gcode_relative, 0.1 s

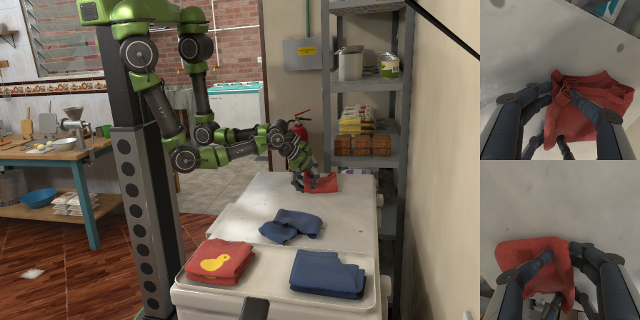R 563 64 22, 18 18 -97, -97 -12 -20, 22, tips 0 -19 145, 12 20 146, -12 18 147. L 545 180 21, 21 -7 -97, 96 22 19, 20, tips 0 19 146, 12 -19 146, -12 -19 146. Base. Camera 790 -1316 598, -32 90 -30, 95 31 -9

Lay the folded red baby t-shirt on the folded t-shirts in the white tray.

T1 G91 G1 X1.1 Y0.5 Z0.0 A0.0 B-0.6 C-0.2 S13.7
T1 M100 (thumb) 0.0 1.4 0.0
T1 M100 (index) 0.0 -1.5 0.5
T1 M100 (middle) 0.0 -1.2 0.0
T2 G91 G1 X1.4 Y0.7 Z0.0 A0.1 B-0.6 C-0.2 S12.7
T2 M100 (thumb) 0.0 -1.4 0.0
T2 M100 (index) 0.0 2.0 0.0
T2 M100 (middle) 0.0 1.2 0.0
